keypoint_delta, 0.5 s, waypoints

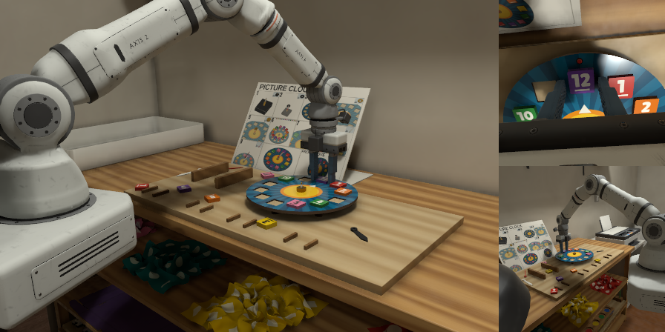R 181 344 1102, 0 100 0, 73 0 -68, 42. Base. Camera 1201, -1 27 96, 100 3 0

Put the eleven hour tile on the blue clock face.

R476468523494500492508501509 B500500500
